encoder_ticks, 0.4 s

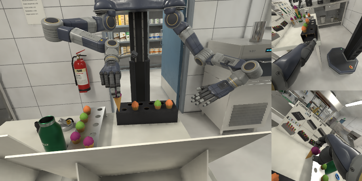R joints 46 84 -114 112 9 -64 99, 540 -145 194, 39 1 -92, 92 0 39, 27, tips 15 25 124, 24 68 125, 6 67 125, -10 41 58, -22 41 53. L joints 60 43 -55 57 75 -110 -77, 384 320 57, -44 -14 -89, -25 97 -3, 27, tips 55 -104 74, 26 -139 103, 5 -154 102, -17 -145 97, -40 -123 85. Torso joints 692. Base. Camera 1067 -94 434, -91 4 -40, 7 100 -4
2569,2999,750,3324,2148,1324,3171,27,15,25,124,24,68,125,6,67,125,-10,41,58,-22,41,53,2726,2539,1426,2694,2897,797,1172,27,55,-104,74,26,-139,103,5,-154,102,-17,-145,97,-40,-123,85,692,0,0,2048

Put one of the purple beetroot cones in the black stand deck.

2422,2956,774,3396,2146,1136,3194,13,15,31,123,23,65,125,6,64,124,-11,42,58,-21,41,52,2726,2539,1426,2696,2897,796,1174,28,55,-104,74,27,-143,97,5,-153,102,-18,-145,97,-40,-123,85,691,0,0,2048
